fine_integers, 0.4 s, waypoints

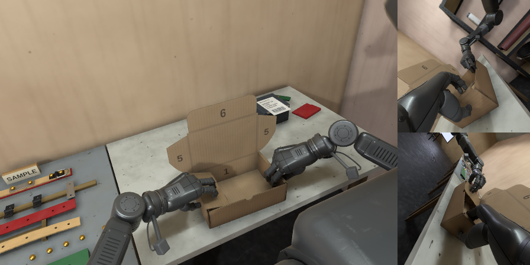R 441 -140 38, 34 22 -91, 10 96 27, 7, tips 16 38 123, 24 58 125, 6 61 125, -10 43 54, -22 41 51. L 455 83 66, 29 -54 -79, 2 83 -56, 36, tips 15 -23 123, 24 -75 125, 6 -73 124, -10 -40 62, -21 -40 56. Base. Camera -41 252 658, 77 -27 -58, -40 -91 -10
44123,-13956,3772,2121,27790,3609,651,1597,3801,12285,2369,5847,12499,604,6056,12534,-1011,4301,5406,-2188,4140,5108,45461,8326,6604,-937,27288,-8408,3611,1475,-2277,12330,2387,-7460,12492,634,-7316,12442,-976,-4028,6190,-2145,-3954,5615,0,0,0

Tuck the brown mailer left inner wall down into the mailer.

43991,-14011,3117,2051,27955,3431,0,1686,4370,12099,2291,5389,12336,583,5411,12268,-1071,4345,5586,-2114,4096,5145,45378,8201,3721,-958,27223,-8353,2889,1577,-2611,12378,2280,-6948,12443,632,-7014,12447,-977,-4124,6087,-2139,-4022,5455,-2,-1,-2
